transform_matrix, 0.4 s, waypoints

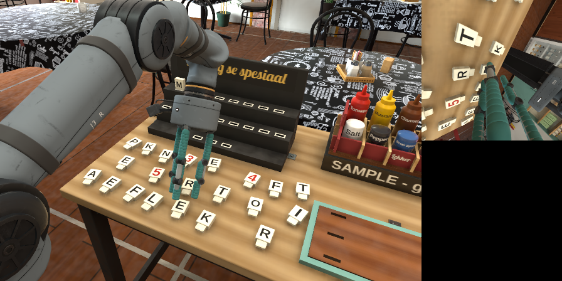R 542 0 50, -55 -7 -83, -31 -91 28, 45. Base. Camera 153 -252 511, 74 35 -58, 43 -90 1
matrix: 0.777 -0.309 -0.548 0.542 -0.409 -0.910 -0.066 0.000 -0.478 0.276 -0.834 0.050; gripper: 0.045
base: 0.000 0.000 0.000

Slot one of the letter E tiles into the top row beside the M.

matrix: 0.773 -0.299 -0.560 0.540 -0.405 -0.912 -0.072 0.000 -0.489 0.282 -0.825 0.027
